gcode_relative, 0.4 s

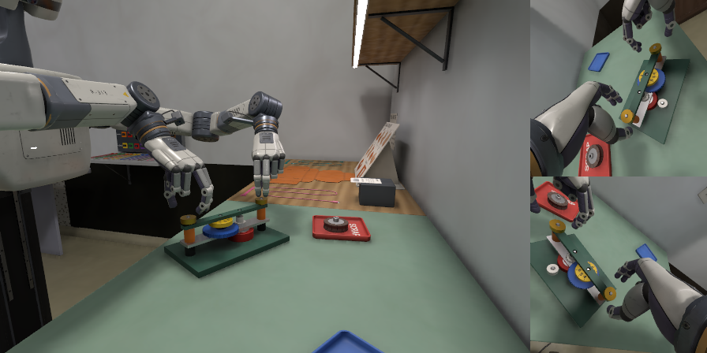R 511 -73 947, 0 0 -100, 97 -23 0, 57, tips 13 11 124, 25 83 125, 6 83 125, -10 41 59, -22 40 54. L 628 90 946, 0 0 -100, -25 97 0, 55, tips 18 -12 124, 23 -81 125, 6 -84 125, -10 -42 58, -22 -41 52. Base. Camera 781 -603 1121, -20 96 -20, 98 20 0

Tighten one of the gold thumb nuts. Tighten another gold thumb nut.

T1 G91 G1 X-43.3 Y-13.7 Z54.4 A0.0 B-0.3 C10.9 S70.2
T1 M100 (thumb) 0.6 1.8 1.2
T1 M100 (middle) -0.3 -1.2 1.2
T1 M100 (ring) 0.1 0.0 3.3
T1 M100 (little) 0.4 -1.2 4.2
T2 G91 G1 X0.0 Y44.7 Z54.7 A0.6 B0.1 C41.4 S70.0
T2 M100 (thumb) -0.8 -1.6 0.2
T2 M100 (index) 0.2 4.1 0.8
T2 M100 (ring) 0.2 1.5 4.5
T2 M100 (little) 0.0 0.5 3.7
